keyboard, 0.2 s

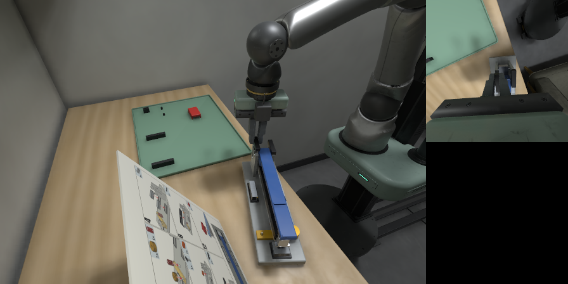R 98 350 456, 0 100 -1, 100 0 1, 10. Camera 469, -2 62 78, 100 2 0

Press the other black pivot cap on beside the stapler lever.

> a1 f3 x10
